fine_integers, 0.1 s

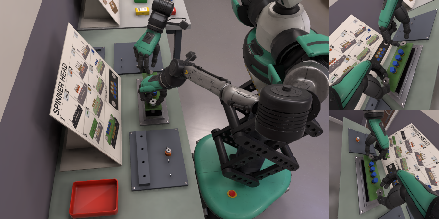R 470 -76 99, -1 0 -100, 66 75 -1, 26, tips 15 26 125, 24 66 125, 6 67 125, -10 40 66, -21 39 60. L 470 80 80, 2 1 -100, -81 58 -1, 19, tips 17 -31 123, 23 -65 125, 6 -64 124, -10 -40 63, -21 -39 57. Base. Camera 522 782 808, -9 -67 -74, -99 11 2
47017,-7637,9944,-11143,-29333,84,2553,1495,2625,12451,2360,6647,12531,648,6709,12512,-975,4007,6587,-2135,3902,5977,47035,8020,8046,-14255,27800,-43,1866,1660,-3085,12311,2333,-6486,12481,641,-6416,12397,-976,-4028,6295,-2141,-3936,5712,0,0,0

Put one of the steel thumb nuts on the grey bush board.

47136,-7619,9108,-15826,-27082,75,2525,1513,2650,12449,2361,6641,12532,650,6727,12517,-978,3999,6579,-2069,3906,5919,47072,7917,8009,-12408,28677,-59,366,1660,-4485,11911,2235,-5761,12307,541,-5716,12197,-975,-4062,6068,-2039,-4044,5557,9,-6,2
